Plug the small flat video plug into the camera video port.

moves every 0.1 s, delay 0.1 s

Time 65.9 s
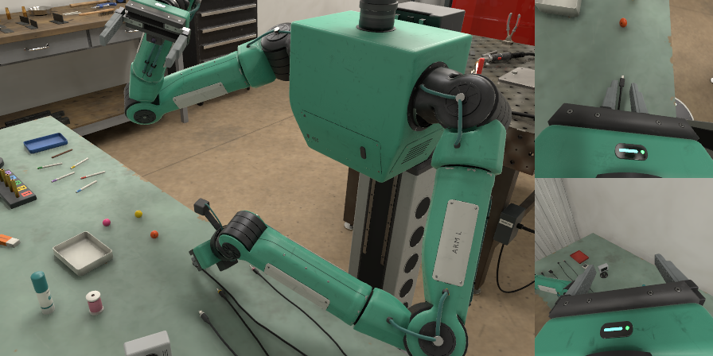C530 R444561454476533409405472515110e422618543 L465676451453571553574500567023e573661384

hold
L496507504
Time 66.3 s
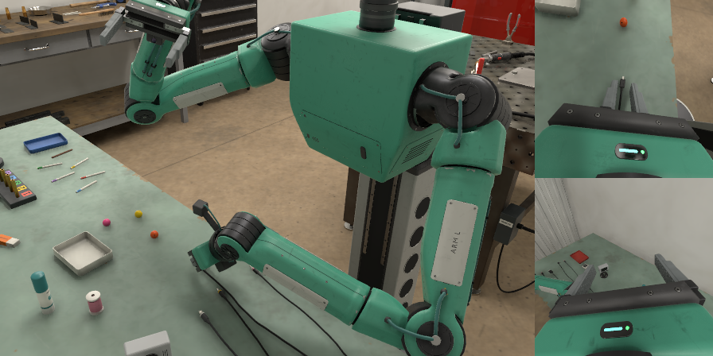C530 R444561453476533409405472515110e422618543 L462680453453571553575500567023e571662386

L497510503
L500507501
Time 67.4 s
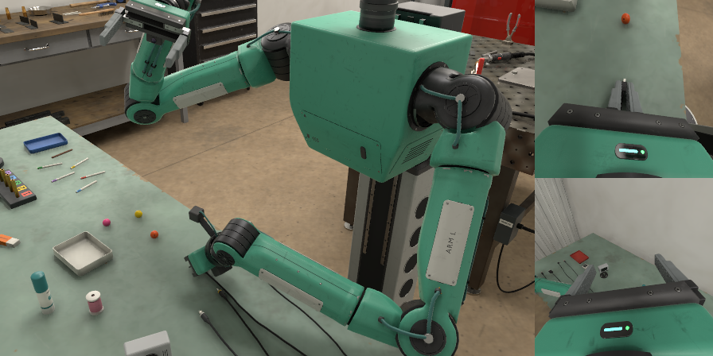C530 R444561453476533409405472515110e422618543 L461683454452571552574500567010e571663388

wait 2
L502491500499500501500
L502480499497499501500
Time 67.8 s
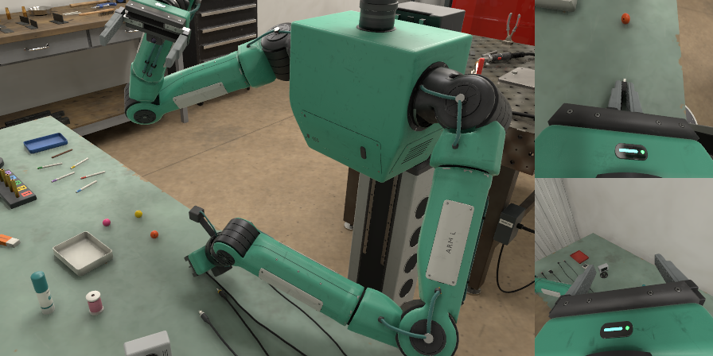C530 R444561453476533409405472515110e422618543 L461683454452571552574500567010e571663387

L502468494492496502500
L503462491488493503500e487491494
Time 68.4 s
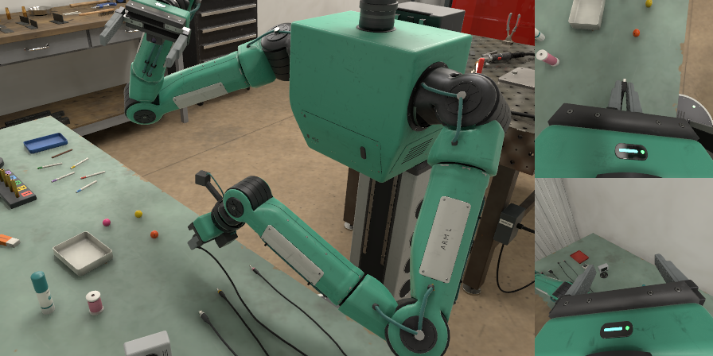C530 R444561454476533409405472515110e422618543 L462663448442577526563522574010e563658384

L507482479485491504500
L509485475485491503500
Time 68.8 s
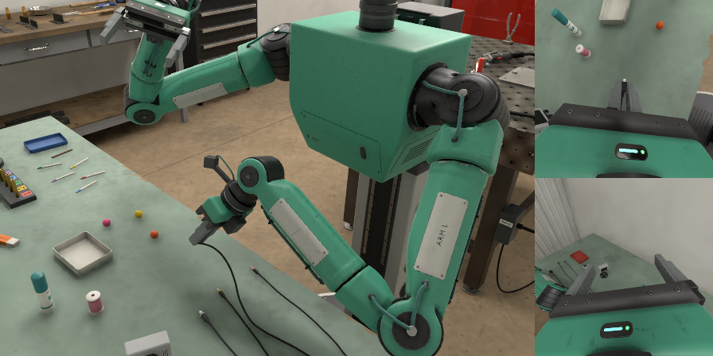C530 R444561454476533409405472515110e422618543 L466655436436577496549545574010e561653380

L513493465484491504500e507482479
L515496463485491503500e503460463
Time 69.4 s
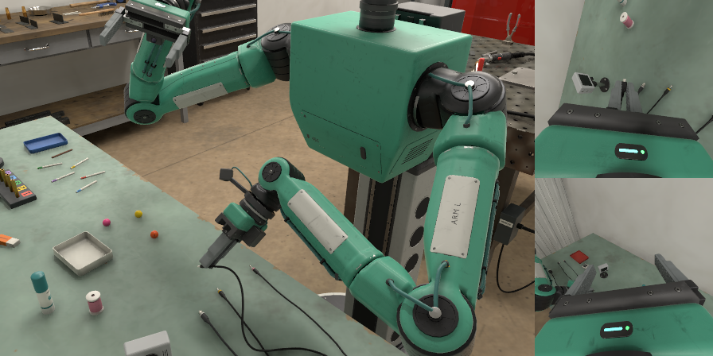C530 R444561453476533409405472515110e422618543 L474653412434562458530573561010e560617356

L513502464487491502500e474416491
L511502465485490502500e467427504
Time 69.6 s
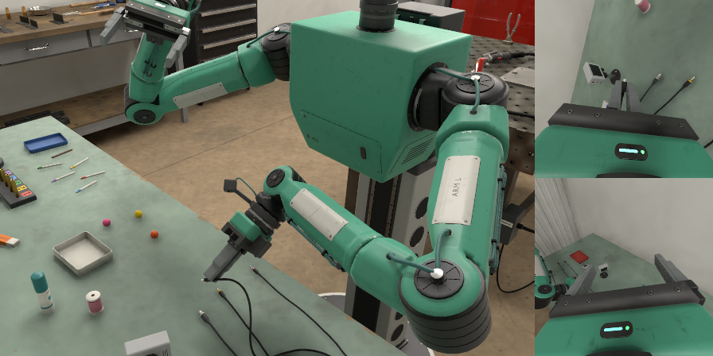C530 R444561453476533409405472515110e422618543 L476653405435557450525578557010e555598353

L507502469485490502500e465448514
L504502471485490502500e468466517
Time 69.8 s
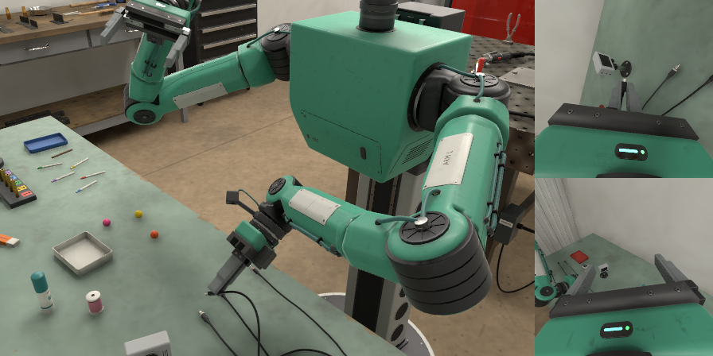C530 R444561453476533409405472515110e422618543 L478654396438547437518586547010e548586356

L502503475485490502500e470482518
L500503479484490503500e472497518
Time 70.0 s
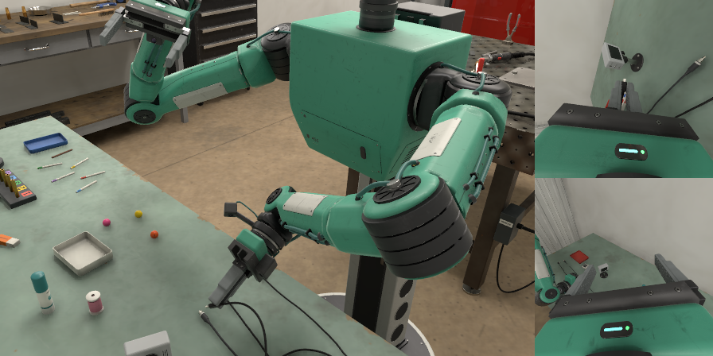C530 R444561453476533409405472515110e422618543 L478654392441541430514590540010e542581360

L498504482484491503500e475506517
L496504485485491503500e474509520
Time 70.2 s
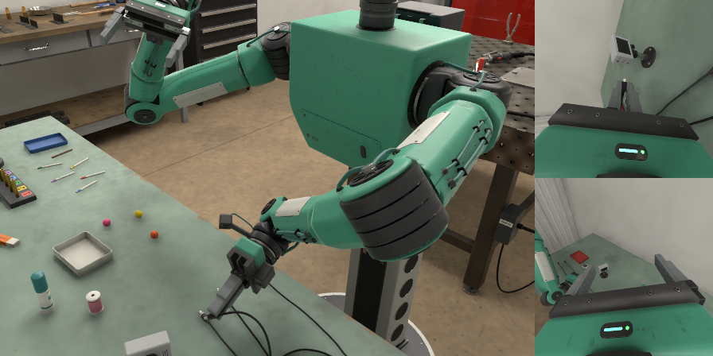C530 R444561454476533409405472515110e422618543 L478655387445530422509595530010e536582364

L493503487485491503500e470507525
L492504490484491503500e467504529
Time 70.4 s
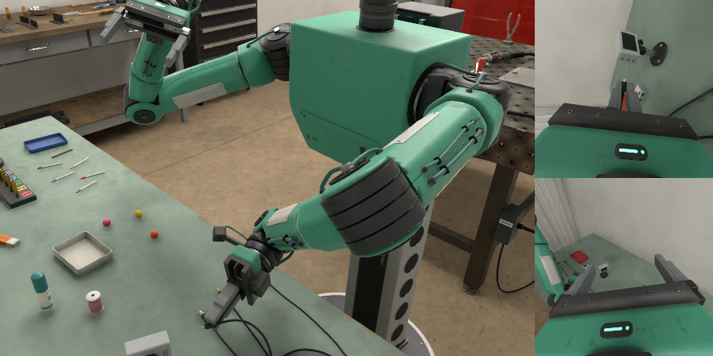C530 R444561453476533409405472515110e422618543 L476656383452517414504599517010e530583369

L492504493486492503500e463498537
L494503496490493502500e465491539
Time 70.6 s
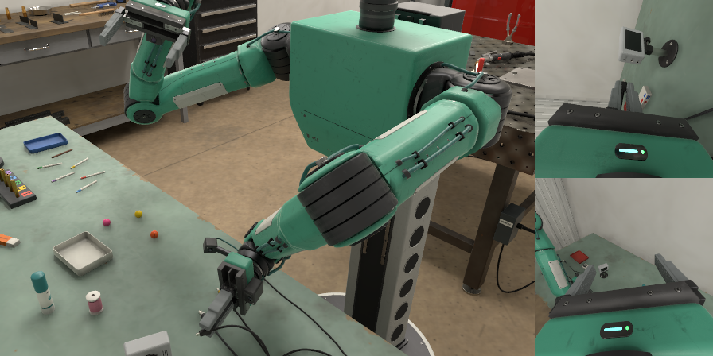C530 R444561453476533409405472515110e422618543 L474656382456507411501600508010e522583377

L496500498494495501500e477492528
L498499499497497501500e489498514
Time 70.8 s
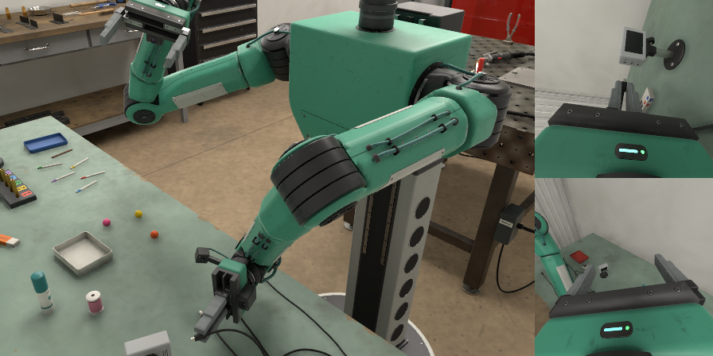C530 R443561454476533409405472515110e422618543 L472657381460500409500600501010e516581383

L500500498
hold
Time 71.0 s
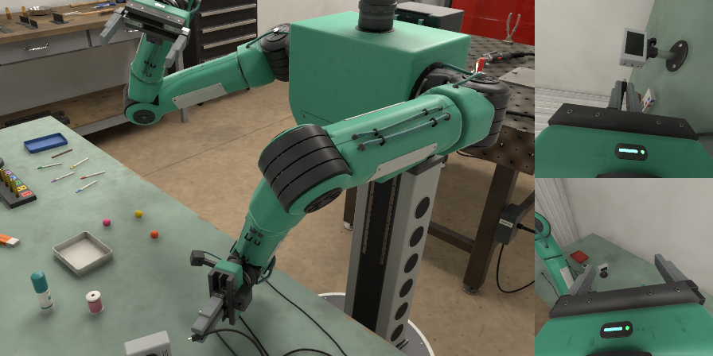C530 R443560454476533409405472515110e422618543 L472656381461499408499600499010e516580384

L501500500500500500500
L501499501
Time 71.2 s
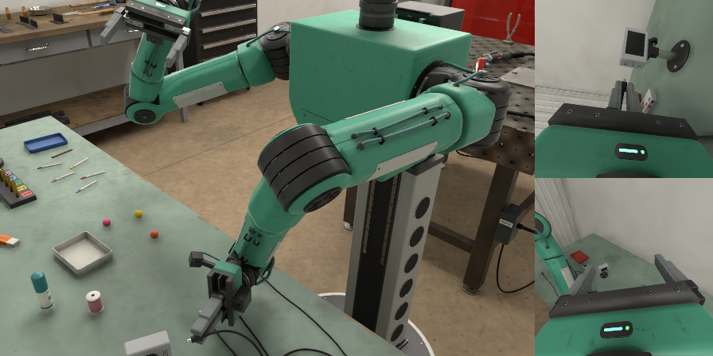C530 R444561453476533409405472515110e422618543 L472657380461499408499600499010e516581384

hold
hold
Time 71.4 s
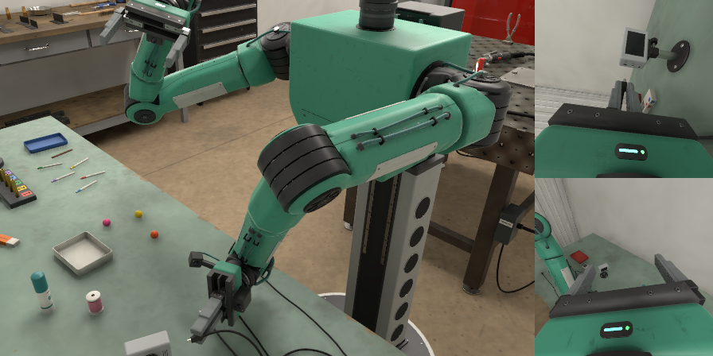C530 R443561454476533409405472515110e422618543 L472657381461499408499600499010e515581385

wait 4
L502500500
hold
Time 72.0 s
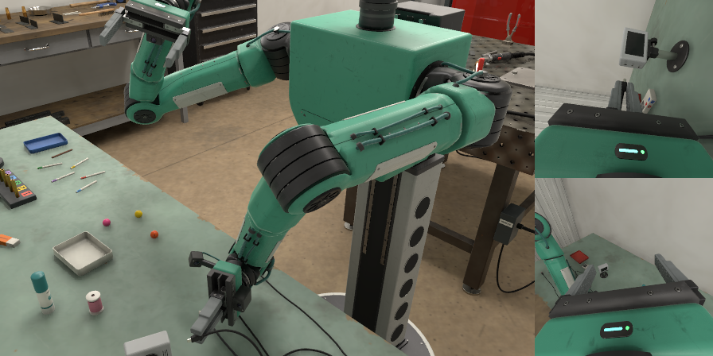C530 R443561454476533409405472515110e422618543 L472657381461499408499600499010e515581384

hold
L500499500
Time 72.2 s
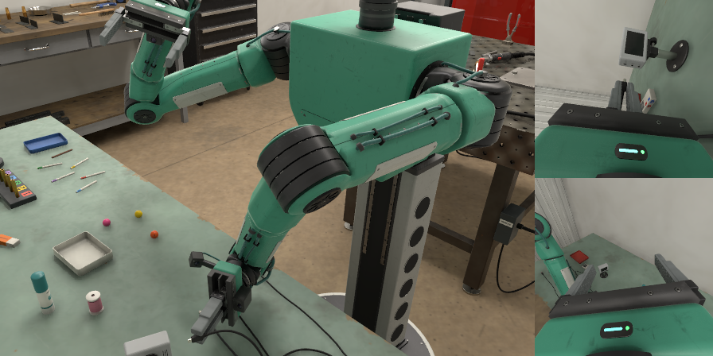C530 R443561454476533409405472515110e422618543 L472657381461499408499600499010e515581384

L494498500499500501500
L489497499498500502500
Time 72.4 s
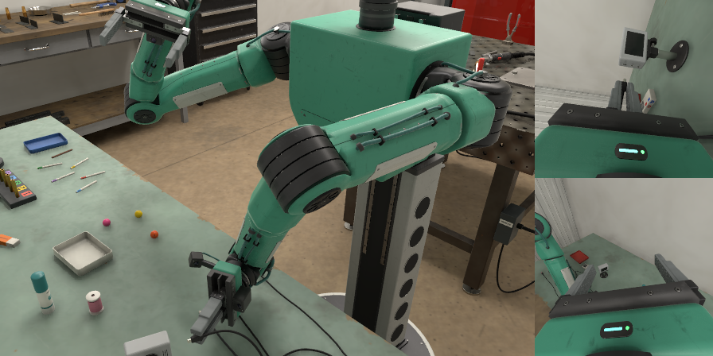C530 R444561454476533409405472515110e422618543 L470657381461497408498600498010e515581385

L490497498
L494498498
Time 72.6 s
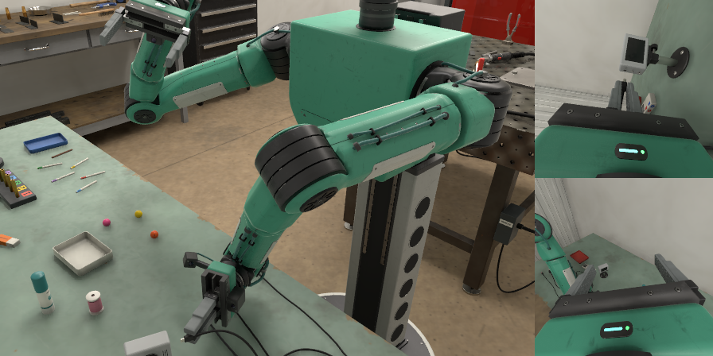C530 R443561454476533409405472515110e422618543 L468656380462496408497600497010e514581386

L497498499500500501500
hold
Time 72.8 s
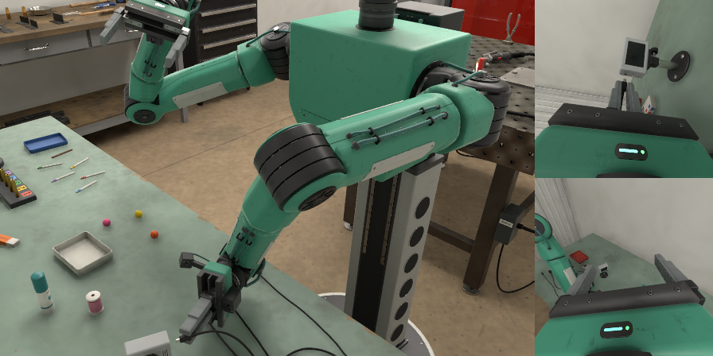C530 R443561454476533409405472515110e422618543 L467656380462496408497600497010e514581386

hold
hold
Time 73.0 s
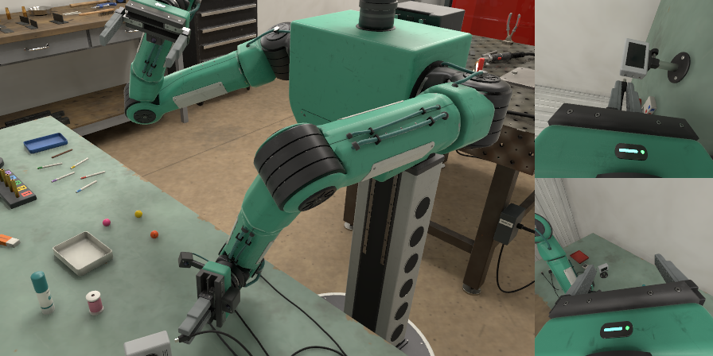C530 R444561454476533409405472515110e422618543 L467656380462496408497600497010e514581386

hold
L499499499
L496498498
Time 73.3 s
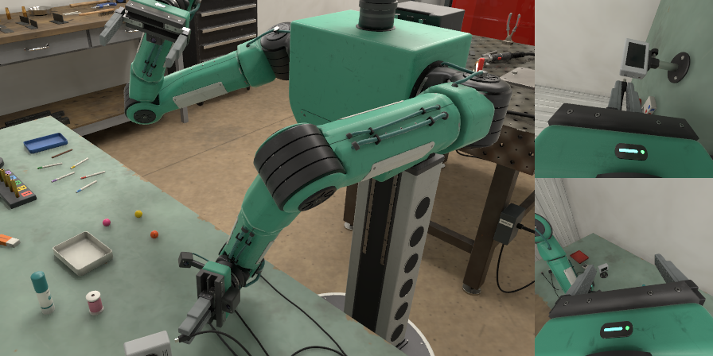C530 R444561454476533409405472515110e422618543 L467656380462496408497600497010e514581386

L495498497
L496499498
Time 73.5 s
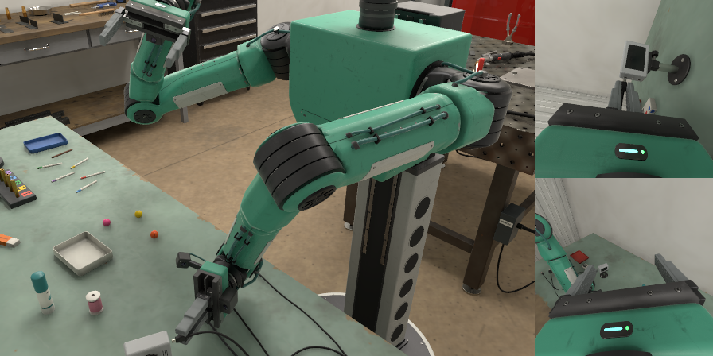C530 R444561454476533409405472515110e422618543 L465656379462496408497600497010e514581386

L498501499
L499503499
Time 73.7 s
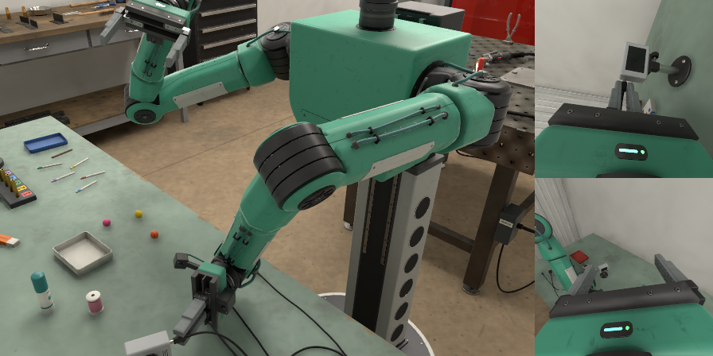C530 R444560454476533409405472515110e422618543 L465656379462496407496600497010e514581387

L499504499
L499504499
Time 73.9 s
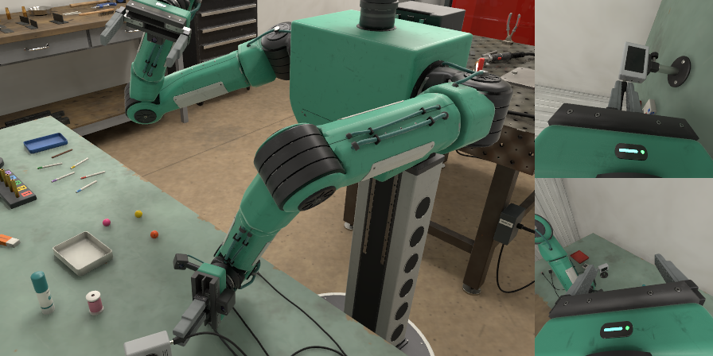C530 R444560454476533409405472515110e422618543 L465656379462495408496600496010e514582387

L498502499
L497501498
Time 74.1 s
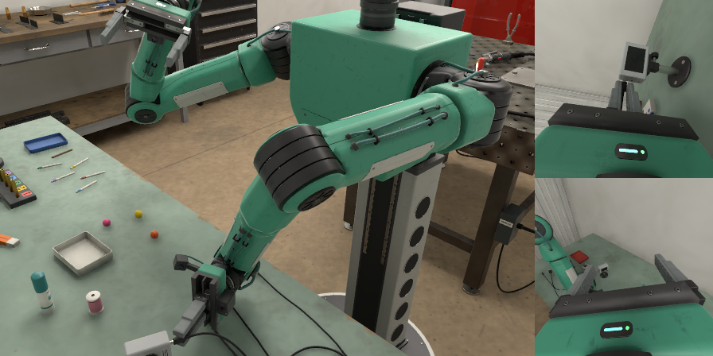C530 R444560454476533409405472515110e422618543 L465656379462495407496600496010e514582387

L497500498
L497499498
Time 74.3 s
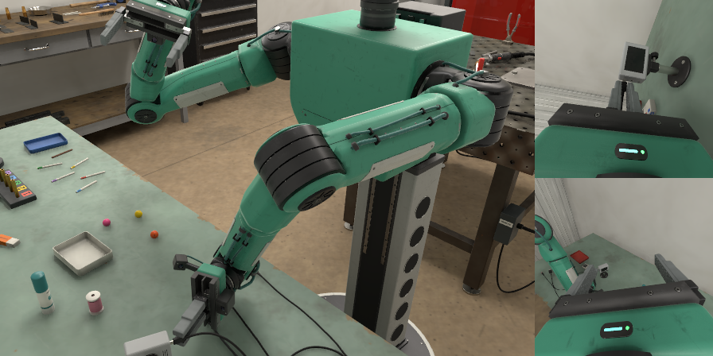C530 R444561454476533409405472515110e422618543 L465656379463495407496600496010e514582387

hold
hold
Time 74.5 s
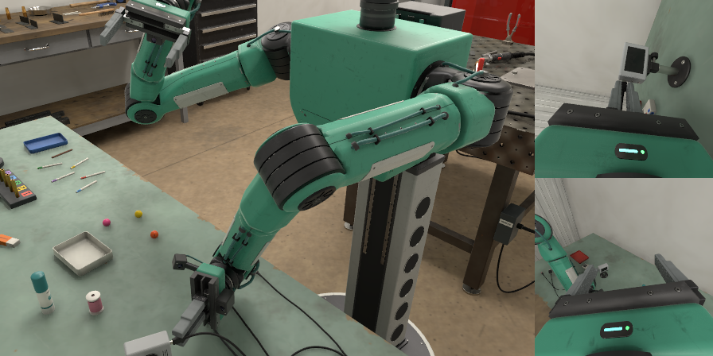C530 R444561454476533409405472515110e422618543 L465656379463496407497600497010e514582387

L496499498500504500500
L495499497500506500500e505498493
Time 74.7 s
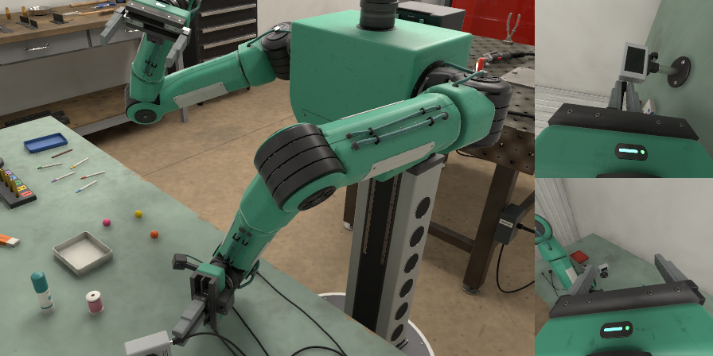C530 R444561454476533409405472515110e422618543 L464656379461496408497600497010e514581387

L494499497501501500500
L494499497501496500500
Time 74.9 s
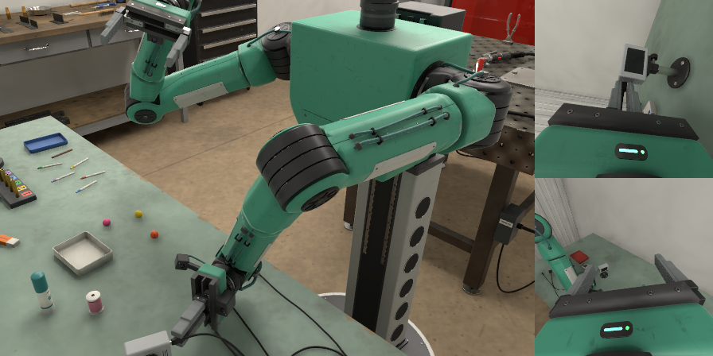C530 R444560454476533409405472515110e422618543 L464656379460496408497600497010e515582385

L494499497500499500500
L495500497500504500500
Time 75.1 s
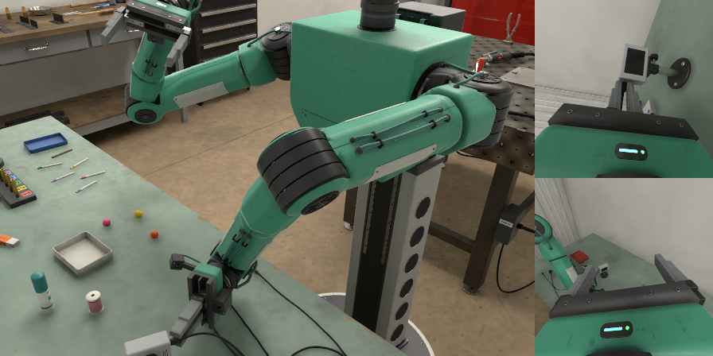C530 R444560454476533409405472515110e422618543 L464656379463496407497600497010e515583386

L498500498500503500500
L500500500500501500500
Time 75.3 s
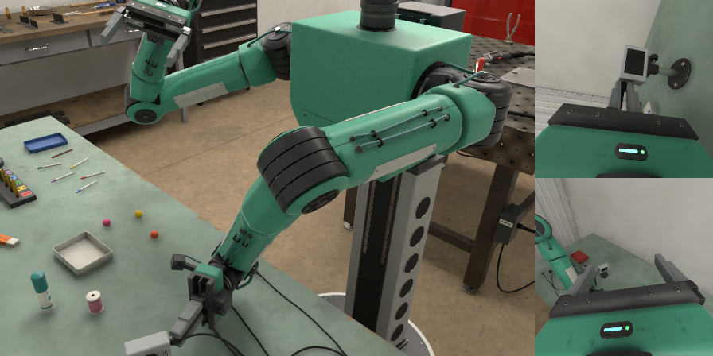C530 R444561454476533409405472515110e422618543 L464656378462496408497600497010e515582386

L502500500500500500500
L503500501
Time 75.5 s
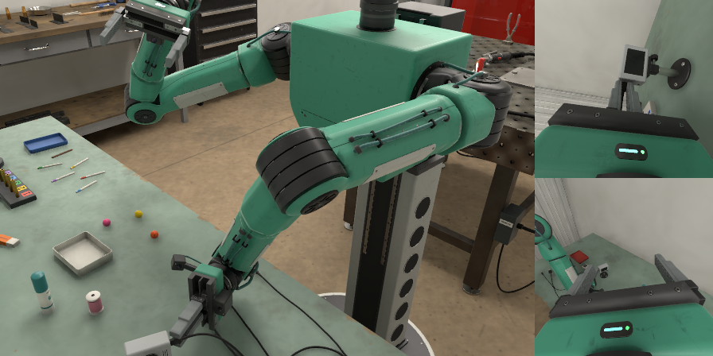C530 R443561453476533409405472515110e422618543 L464656378462496408497600497010e515582386

hold
hold
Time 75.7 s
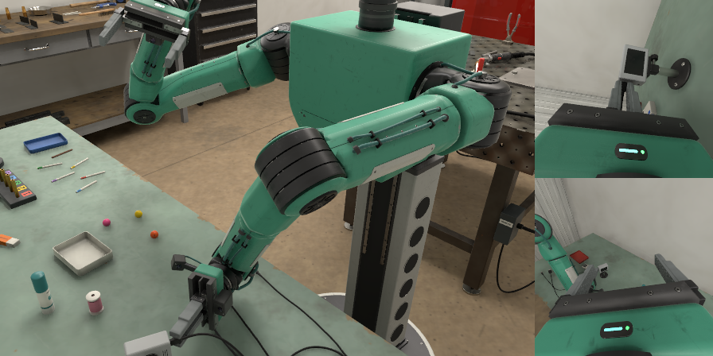C530 R443561454476533409405472515110e422618543 L464656378461496408497600497010e515582385

L502500501
L501499500501500500525
hold
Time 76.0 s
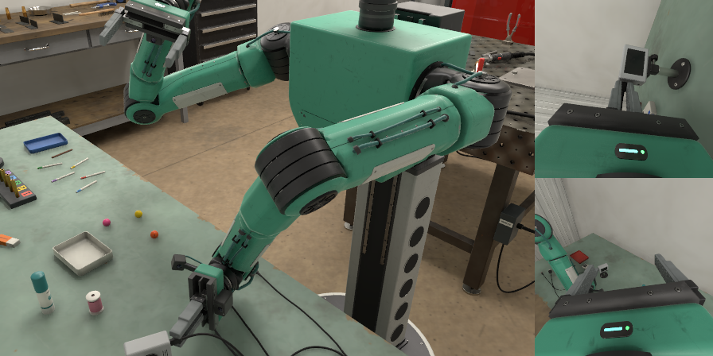C530 R444561454476533409405472515110e422618543 L464656378461496408497600497010e515582385

hold
L501500500
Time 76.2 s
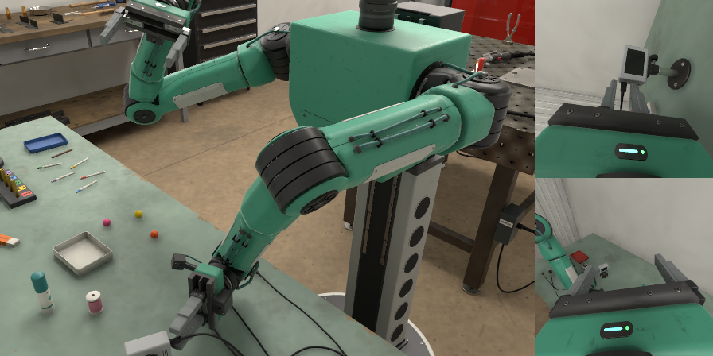C530 R444561454476533409405472515110e422618543 L464656379461496408497600497035e515582385

L502500501
L505499509
